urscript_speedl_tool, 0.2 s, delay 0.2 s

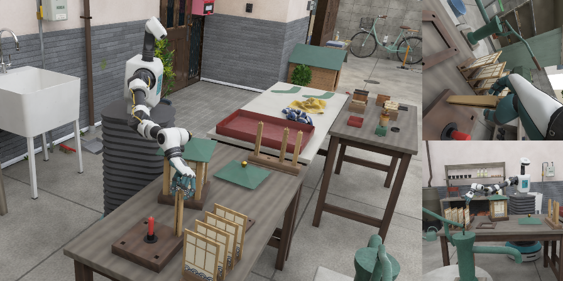R -51 792 1268, -19 88 -43, 91 -1 -42, 36, tips 15 21 124, 23 72 125, 6 72 125, -10 40 65, -21 39 59. Base. Camera 1758, 3 40 91, 100 -8 0

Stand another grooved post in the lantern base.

speedl(in_tool([-0.031, 0.000, -0.063, 0.00, 0.00, 0.00]), a=5)
rq_move(134)
set_thumb([0.000, 0.000, 0.000])
set_index([0.000, 0.000, 0.000])
set_middle([0.000, 0.000, 0.000])
set_ring([0.000, 0.000, 0.000])
set_little([0.000, 0.000, 0.000])
set_base([0.000, 0.000, 0.00])
